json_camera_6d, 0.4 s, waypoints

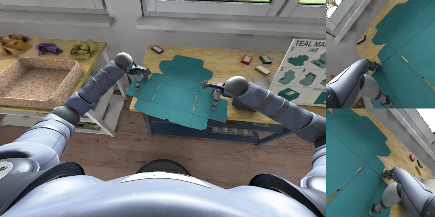R 275 -46 636, 3 60 80, 24 -78 57, 96, tips 15 -12 123, 20 99 126, 4 104 126, -13 107 122, -28 104 102. L -127 -153 703, -8 57 81, -36 74 -56, 96, tips 15 12 123, 21 -105 124, 4 -105 125, -12 -107 122, -28 -104 102. Base. Head 3 59. Camera 1288, 0 -52 -85
{"right": {"position": [0.275, -0.046, 0.636], "rotation": [-0.970, -0.177, 0.164, 0.240, -0.783, 0.574], "gripper": 0.096, "thumb": [0.015, -0.012, 0.123], "index": [0.020, 0.099, 0.126], "middle": [0.004, 0.104, 0.126], "ring": [-0.013, 0.107, 0.122], "little": [-0.028, 0.104, 0.102]}, "left": {"position": [-0.127, -0.153, 0.703], "rotation": [0.929, 0.341, -0.146, -0.361, 0.744, -0.562], "gripper": 0.096, "thumb": [0.015, 0.012, 0.123], "index": [0.021, -0.105, 0.124], "middle": [0.004, -0.105, 0.125], "ring": [-0.012, -0.107, 0.122], "little": [-0.028, -0.104, 0.102]}, "base": [0.000, 0.000, 0.000], "head": [0.054, 1.023]}

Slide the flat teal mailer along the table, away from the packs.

{"right": {"position": [0.275, -0.043, 0.641], "rotation": [-0.971, -0.174, 0.167, 0.240, -0.769, 0.593], "gripper": 0.095, "thumb": [0.015, -0.012, 0.123], "index": [0.021, 0.091, 0.127], "middle": [0.004, 0.106, 0.126], "ring": [-0.013, 0.107, 0.122], "little": [-0.028, 0.104, 0.102]}, "left": {"position": [-0.127, -0.153, 0.707], "rotation": [0.929, 0.340, -0.146, -0.360, 0.736, -0.573], "gripper": 0.096, "thumb": [0.015, 0.012, 0.123], "index": [0.021, -0.106, 0.124], "middle": [0.004, -0.102, 0.126], "ring": [-0.012, -0.107, 0.122], "little": [-0.028, -0.104, 0.102]}, "base": [-0.029, 0.000, 0.010], "head": [0.053, 1.023]}
